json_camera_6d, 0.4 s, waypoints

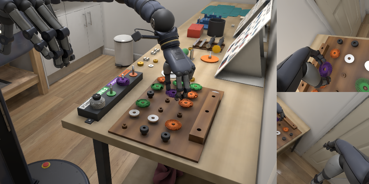R -168 -66 389, 0 86 51, 96 14 -24, 96, tips 15 -12 123, 21 106 124, 4 106 125, -13 107 122, -28 104 102. L 112 0 745, 1 86 52, -47 -45 76, 43, tips 15 -15 125, 24 -73 126, 6 -73 126, -10 -40 60, -21 -39 55. Base. Camera 472, -1 -86 -51
{"right": {"position": [-0.168, -0.066, 0.389], "rotation": [0.273, -0.496, 0.824, 0.962, 0.137, -0.236], "gripper": 0.096, "thumb": [0.015, -0.012, 0.123], "index": [0.021, 0.106, 0.124], "middle": [0.004, 0.106, 0.125], "ring": [-0.013, 0.107, 0.122], "little": [-0.028, 0.104, 0.102]}, "left": {"position": [0.112, 0.000, 0.745], "rotation": [-0.882, 0.252, -0.398, -0.471, -0.453, 0.757], "gripper": 0.043, "thumb": [0.015, -0.015, 0.125], "index": [0.024, -0.073, 0.126], "middle": [0.006, -0.073, 0.126], "ring": [-0.010, -0.040, 0.060], "little": [-0.021, -0.039, 0.055]}, "base": [0.000, 0.000, 0.000]}

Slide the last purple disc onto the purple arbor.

{"right": {"position": [-0.169, -0.068, 0.389], "rotation": [0.273, -0.495, 0.825, 0.962, 0.135, -0.237], "gripper": 0.096, "thumb": [0.015, -0.012, 0.123], "index": [0.021, 0.106, 0.124], "middle": [0.004, 0.106, 0.125], "ring": [-0.013, 0.107, 0.122], "little": [-0.028, 0.104, 0.102]}, "left": {"position": [0.035, -0.043, 0.803], "rotation": [-0.882, 0.245, -0.402, -0.471, -0.454, 0.756], "gripper": 0.029, "thumb": [0.015, -0.025, 0.123], "index": [0.023, -0.069, 0.125], "middle": [0.006, -0.069, 0.125], "ring": [-0.010, -0.041, 0.058], "little": [-0.021, -0.040, 0.052]}, "base": [0.000, 0.000, -0.001]}
